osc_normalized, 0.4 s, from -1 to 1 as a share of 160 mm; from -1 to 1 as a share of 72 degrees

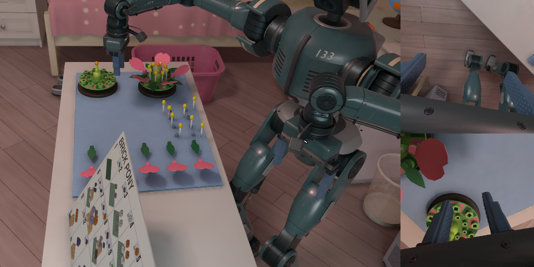R 393 -508 135, 0 1 -100, 72 69 1, 42. L 409 252 257, 0 0 -100, 0 -100 0, 110. Base. Camera 1037 584 858, -55 -57 -61, -77 63 10

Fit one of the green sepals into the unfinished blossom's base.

[-0.135, 0.679, -0.066, 0.001, 0.008, 0.484, 0.24, 0.000, 0.000, 0.000, 0.000, 0.000, 0.000, -1.00, 0.000, 0.000, 0.000]
